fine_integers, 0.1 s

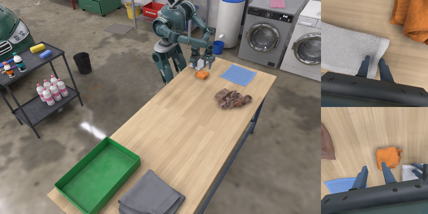R 532 -209 144, 1 0 -100, -100 -1 -1, 37. L 350 -96 16, 0 9 -100, -7 -99 -9, 26. Base. Camera 1280 -1814 1350, -45 56 -69, 80 60 -4
53215,-20891,14393,-22247,22098,-76,3745,35039,-9556,1625,-30459,1144,-9,2634,0,0,0

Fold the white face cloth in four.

53239,-20904,14377,-22248,22099,-70,3745,35039,-9356,1425,-30458,1144,-9,2034,4,-25,-1
